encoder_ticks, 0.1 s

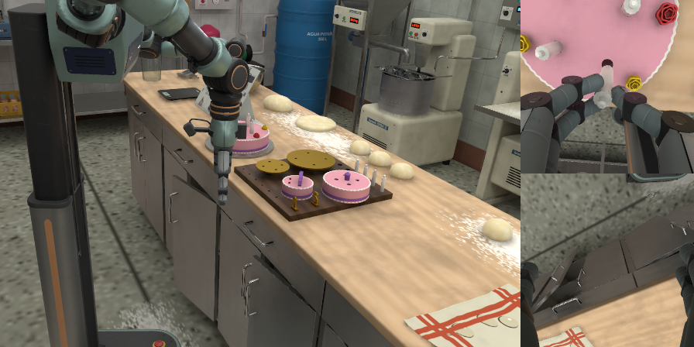R joints -28 119 131 -88 51 137, 359 -359 267, 0 0 -100, 0 100 0, 126, tips 0 -75 146, 12 74 147, -12 74 147. L joints -4 57 101 54 -94 123, 404 491 163, -1 5 -100, 41 -91 -5, 4, tips 0 11 145, 12 -11 146, -12 -10 146. Torso joints 928. Base. Camera 343 -1317 727, 9 91 -41, 100 -7 6
1734,3397,3533,1042,2629,3609,126,0,-75,146,12,74,147,-12,74,147,2008,2694,3198,2665,983,3449,4,0,11,145,12,-11,146,-12,-10,146,928,0,0,2048

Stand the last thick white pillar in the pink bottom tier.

1732,3401,3532,1045,2626,3607,126,0,-75,146,12,74,147,-12,74,147,2024,2659,3175,2631,967,3432,0,0,-6,137,12,2,140,-12,4,140,928,0,0,2048
